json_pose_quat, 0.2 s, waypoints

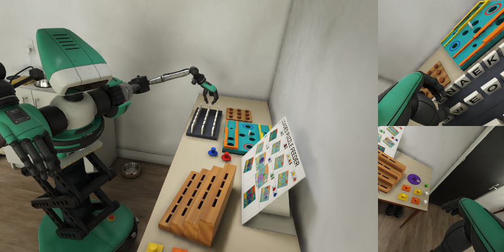R 438 -347 366, 0 0 -100, 100 0 0, 96, tips 15 -12 123, 21 106 124, 4 106 125, -13 107 122, -28 104 102. L 353 776 107, 3 12 -99, -94 -33 -7, 20, tips 15 -29 124, 23 -64 125, 6 -64 125, -10 -40 66, -21 -39 60. Base. Camera 972 -601 755, -42 77 -48, 86 51 7
{"right": {"position": [0.438, -0.347, 0.366], "rotation": [0.001, -0.707, -0.708, 0.001], "gripper": 0.096, "thumb": [0.015, -0.012, 0.123], "index": [0.021, 0.106, 0.124], "middle": [0.004, 0.106, 0.125], "ring": [-0.013, 0.107, 0.122], "little": [-0.028, 0.104, 0.102]}, "left": {"position": [0.353, 0.776, 0.107], "rotation": [0.057, -0.817, 0.574, 0.021], "gripper": 0.020, "thumb": [0.015, -0.029, 0.124], "index": [0.023, -0.064, 0.125], "middle": [0.006, -0.064, 0.125], "ring": [-0.010, -0.040, 0.066], "little": [-0.021, -0.039, 0.060]}, "base": [0.000, 0.000, 0.000]}

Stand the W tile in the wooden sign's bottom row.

{"right": {"position": [0.438, -0.348, 0.366]}, "left": {"position": [0.354, 0.775, 0.105], "rotation": [0.059, -0.817, 0.574, 0.020], "thumb": [0.015, -0.030, 0.124], "index": [0.023, -0.064, 0.126], "ring": [-0.010, -0.040, 0.065]}}
